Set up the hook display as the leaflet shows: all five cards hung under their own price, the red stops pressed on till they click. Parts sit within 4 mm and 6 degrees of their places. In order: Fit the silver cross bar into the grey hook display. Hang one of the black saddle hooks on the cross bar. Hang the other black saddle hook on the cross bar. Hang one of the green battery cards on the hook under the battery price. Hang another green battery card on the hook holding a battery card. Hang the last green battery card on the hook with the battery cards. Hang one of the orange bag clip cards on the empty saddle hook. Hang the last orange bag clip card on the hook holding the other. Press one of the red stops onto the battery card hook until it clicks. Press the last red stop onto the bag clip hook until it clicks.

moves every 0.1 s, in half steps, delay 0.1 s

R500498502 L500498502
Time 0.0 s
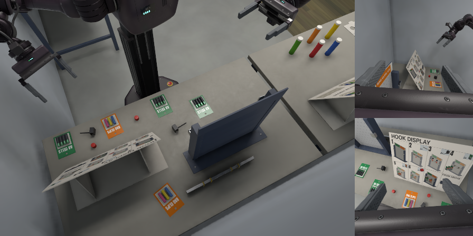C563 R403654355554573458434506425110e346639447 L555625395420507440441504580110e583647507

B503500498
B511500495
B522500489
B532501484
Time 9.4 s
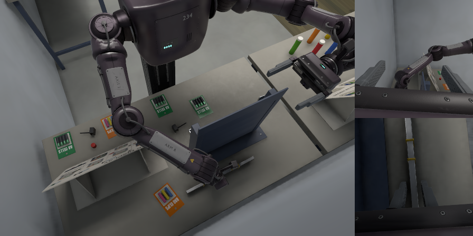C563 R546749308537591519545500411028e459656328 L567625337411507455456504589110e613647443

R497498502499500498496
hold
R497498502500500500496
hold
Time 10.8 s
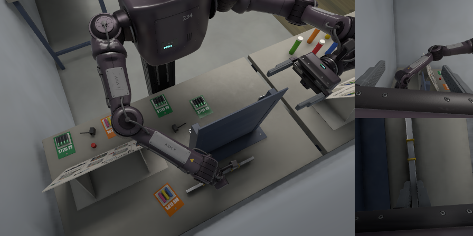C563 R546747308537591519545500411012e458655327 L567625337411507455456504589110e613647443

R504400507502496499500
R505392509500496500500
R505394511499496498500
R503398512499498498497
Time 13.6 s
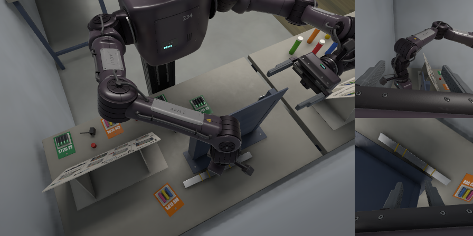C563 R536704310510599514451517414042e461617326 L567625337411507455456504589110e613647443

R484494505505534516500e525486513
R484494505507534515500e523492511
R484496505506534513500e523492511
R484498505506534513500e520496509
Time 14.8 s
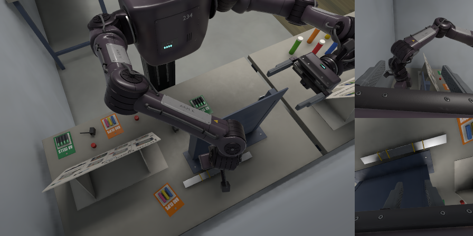C563 R530704312498597526402504479042e466614329 L567625337411507455456504589110e613647443

R498518501504536502500
R498520501504536502500
R500524500503536501500
R503526501502538499500
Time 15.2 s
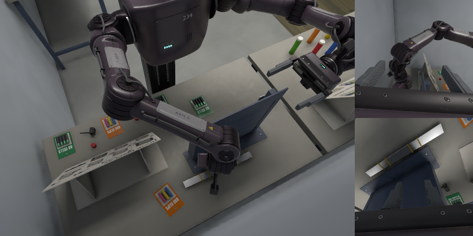C563 R530708312503596528400501507042e463618327 L567625337411507455456504589110e613647443

R502528499502538499500
R503530498502536499500
R506534499502536499500
R508536497502536496500
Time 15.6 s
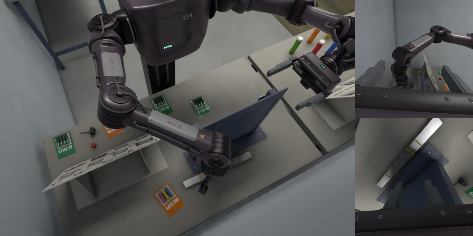C563 R531715311511595528406501535042e458625324 L567625337411507455456504589110e613647443

R510536496502536496500
R508538497502538496500
R509540499502538496500
R509542499501536494500
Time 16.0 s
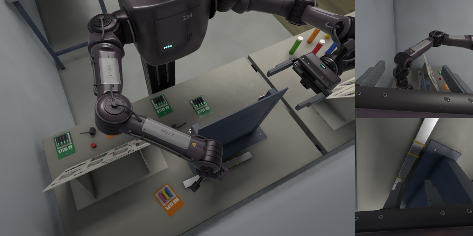C563 R534723310521595525420502560042e453634323 L567625337411507455456504589110e613647443

R511542498503536493500
R509542499506536494500
R507542503506534494500
R505540504506532494500
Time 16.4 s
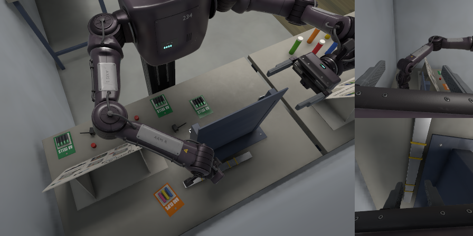C563 R536733310531593520440502580042e449643323 L567625337411507455456504589110e613647443

R503530505506524494500e490524504
R500518504505516497500
R499508503503510498500
hold
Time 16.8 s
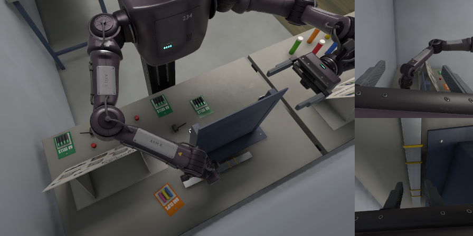C563 R538741311538591518457500591042e446649323 L567625337411507455456504589110e613647443

hold
hold
R504520507
R511540510498498501500
R514544510
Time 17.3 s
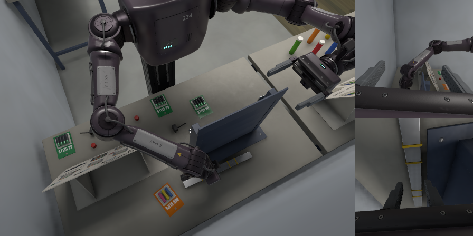C563 R538742311539591518458500591042e447650324 L567625337411507455456504589110e613647443

R514534508
R508530509
R506524506
R503514505
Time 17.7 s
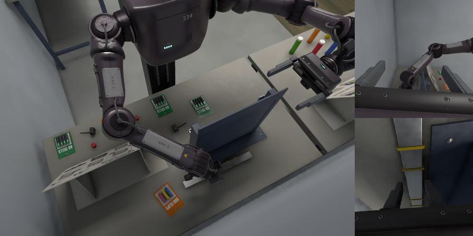C563 R542751313538591518458500591042e452655326 L567625337411507455456504589110e613647443

hold
hold
R497498502499500498493
hold
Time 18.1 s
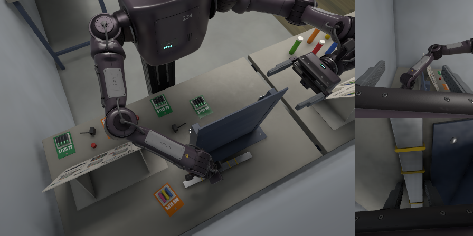C563 R542753313538591517458500591042e453656326 L567625337411507455456504589110e613647443

hold
hold
R497498499500500500493
hold
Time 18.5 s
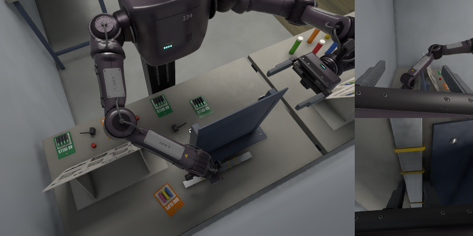C563 R542753313538591517458501591035e453656326 L567625337411507455456504589110e613647443

R498498501500500500493
hold
hold
R497498502
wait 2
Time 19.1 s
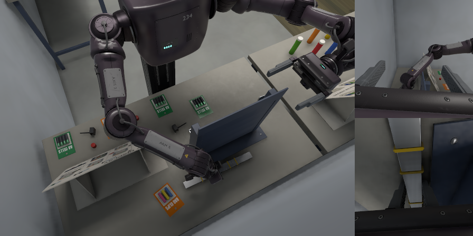C563 R542753313538591517458501591029e453656326 L567625337411507455456504589110e613647443

R497474502
R494450499
R487432482495498496500
R475424471491496494500
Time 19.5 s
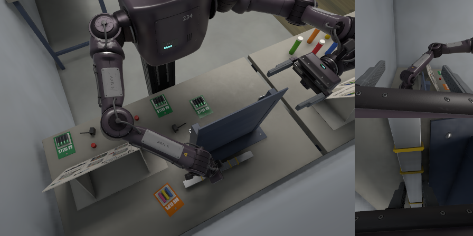C563 R542747312538591517457501590029e451653325 L567625337411507455456504589110e613647443

R468412463489496493500e454452486
R463406467486496492500e446450489
R462402472482498490500e438452491
R462402476482498490500
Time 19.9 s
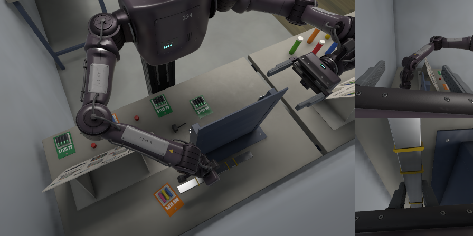C563 R535727305543590509455513588029e439643322 L567625337411507455456504589110e613647443

R463398483482498490500
R467398488479498489500
R470398493478500490500
R471396499477500489500e444464516
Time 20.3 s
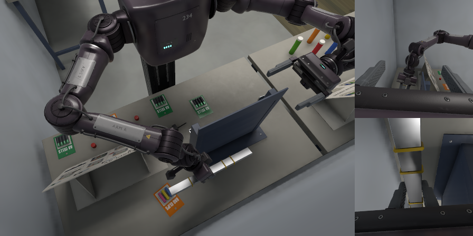C563 R527705301550587495456530585029e423634323 L567625337411507455456504589110e613647443

R477394505477498489500e449464517
R483392511475500487500e455468518
R491394515475500487500
R499394522473500486500
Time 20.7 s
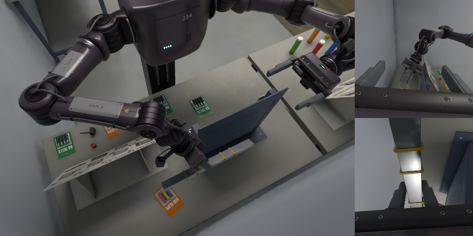C563 R523682302557579479460549577029e411627327 L566625337411507455456504589110e613647443

R510396531472500485500
R520400540471502483500
R530408545470502481500
R537422548472502485500e526470493
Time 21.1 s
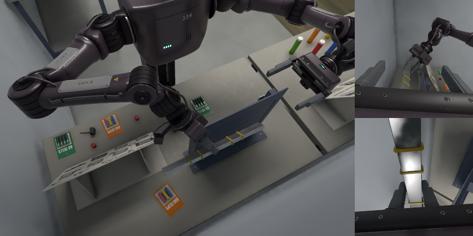C563 R526659309566565462468570564029e406622330 L566625337411507455456504589110e613647443

R532442541478500488500e531472493
R523462530485500491500e525482494
R509482515
R499494506
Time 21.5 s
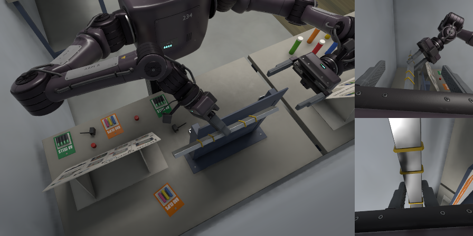C563 R533649317570553453474581553029e413615329 L567625337411507455456504589110e613647442

hold
R497498502
R497498502499500498500 B500501500
B496507500
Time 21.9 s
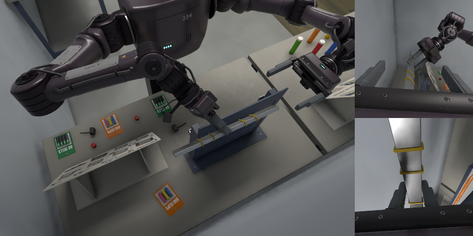C563 R533649317570553453474581553029e413616329 L567625337411507455456504589110e613647443

B488519500
B481532500
B475542501
R511492517 B472547501
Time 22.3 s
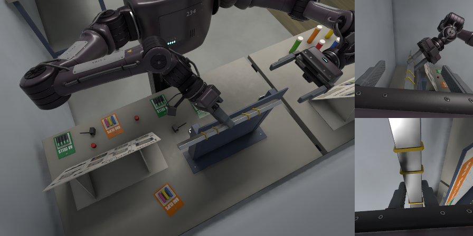C563 R540649328571553453475581553029e421615341 L573624348411507455456504590110e621647456

B472548501
B475544500
B479535500
B486524500
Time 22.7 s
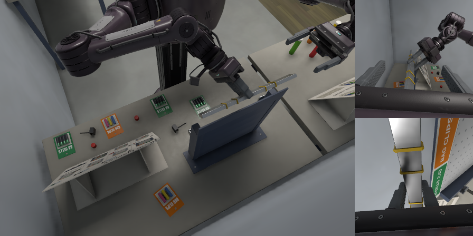C563 R553648348570553453474581552029e431616356 L587625368411507455455504589110e631647471

B494511500
hold
hold
hold
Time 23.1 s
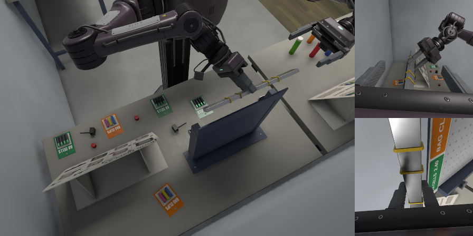C563 R555649350570553453474581553029e434616363 L588625371411507455455504589110e635647476

hold
hold
hold
hold
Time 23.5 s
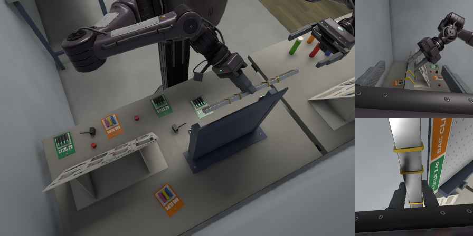C563 R555648351571553453474581553029e434616362 L589625371411507455455504589110e635647477

hold
hold
hold
E487499
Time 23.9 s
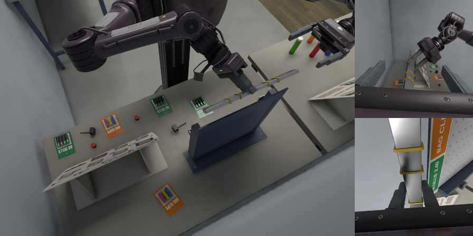C563 R555649350571553453474581553029e435616362 L589625371411507455455504589110e635647477

E460497
E426494
E396491
E378489
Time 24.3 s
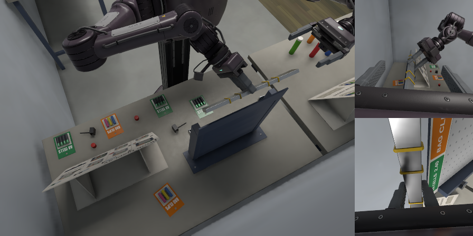C563 R555648351571553453474581553029e434616362 L589625371411507455455504589110e635647477

E377489
E392490
E423493
hold
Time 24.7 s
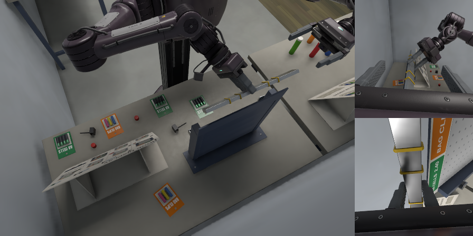C563 R555649351571553453474581553029e434616362 L589625371411507455455504589110e635647477

hold
hold
hold
hold
hold
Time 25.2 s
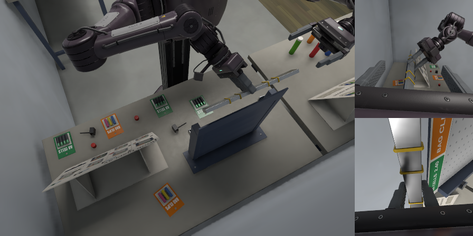C563 R555649351571553453474581553029e434616362 L589625371411507455455504589110e635647477

hold
R490508508493498494500
R483520513486494489500
R481524512484494488500
R483526511484494488500
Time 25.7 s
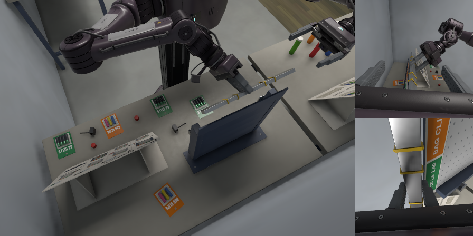C563 R553652352574546451477586546029e430619363 L589625371411507455455504589110e635647477

R487528512482496488500
R487532512482498488500
R486536517482500490500
R485540523481502492500
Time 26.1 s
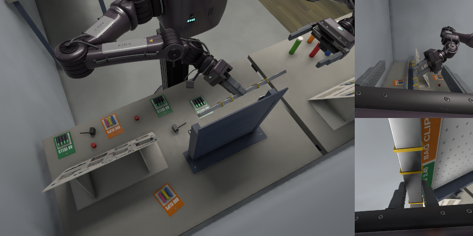C563 R551659354579534448483592534029e422629367 L589625371411507455455504589110e635647477

R486538526483502494500e483558513
R487536524485502495500e496564509
R486538517487504495500e512570501
R487542512487504493500e522576501
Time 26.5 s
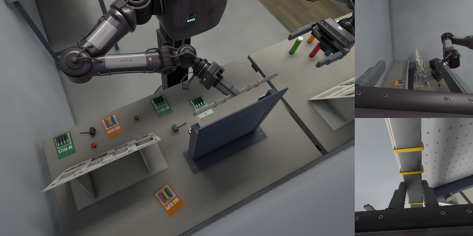C563 R548669359578525443487596524029e418641370 L588625371411507455455504589110e635647477

R491546506485504493500e527570500
R491550496484504490500
R494548491482502490500
R497544487480502490500
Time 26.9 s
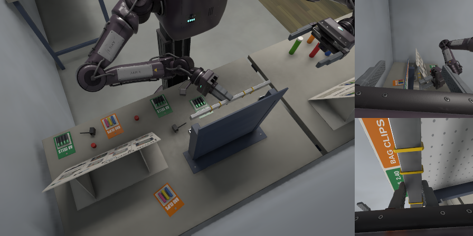C563 R546680360578515439492599514029e423656370 L589625371411507455455504589110e635647477

R499538485482502490500
R501530488486502491500
R500518492489502494500
R498506498493502496500
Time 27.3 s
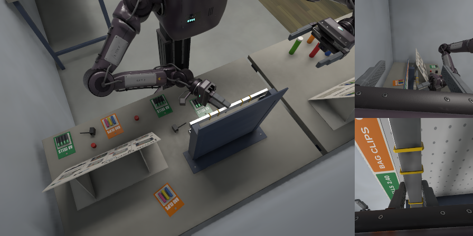C563 R546689356578502437499600501029e427664371 L589625371411507455455504589110e635647477

hold
hold
R503510495502498500507
R506520489
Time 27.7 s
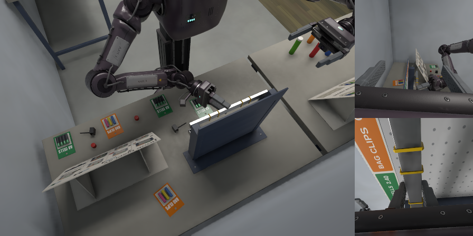C563 R547690356578500437500600500029e428666371 L589625371411507455455504589110e635647477

R504522493
R500520498
R498518502e511504496
R498518502500500500507
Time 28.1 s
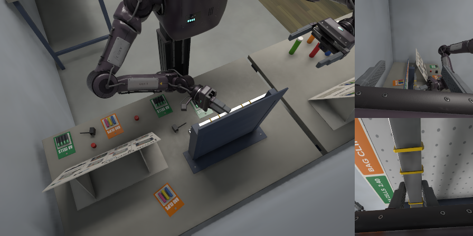C563 R547695354578500438500600500030e429667371 L589625371411507455455504589110e635647477

R500516502
R498514502
R498508502
hold
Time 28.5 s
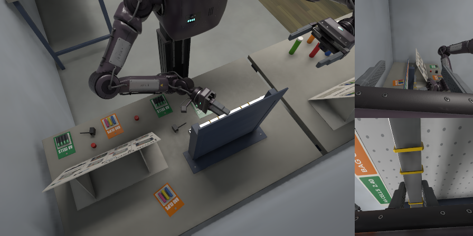C563 R547698354578500438500600500030e431668371 L589625371411507455455504589110e635647477

R498502502500500500500
hold
R498502502500500500516
hold
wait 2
